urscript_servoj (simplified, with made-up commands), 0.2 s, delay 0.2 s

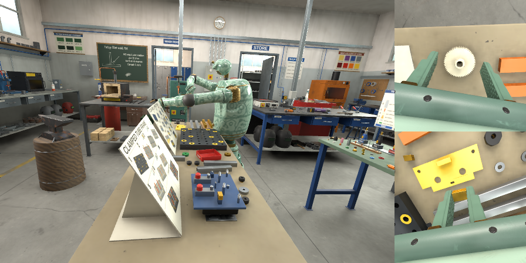R joints 122 33 -113 128 -116 86 -102, 404 -120 989, 19 -2 -98, -17 -99 -1, 21. L joints 90 9 -94 59 103 -86 62, 626 59 877, 19 -3 -98, -26 -97 -2, 69. Torso joints 302. Base. Camera 422 1525 1264, -8 -96 -27, -100 7 5
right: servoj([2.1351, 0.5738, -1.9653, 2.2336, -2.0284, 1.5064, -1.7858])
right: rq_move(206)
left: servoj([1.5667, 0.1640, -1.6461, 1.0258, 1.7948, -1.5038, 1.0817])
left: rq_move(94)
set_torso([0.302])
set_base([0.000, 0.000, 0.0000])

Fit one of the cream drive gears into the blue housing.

right: rq_move(254)
left: servoj([1.5258, 0.1495, -1.6501, 0.9912, 1.7529, -1.4595, 1.0548])
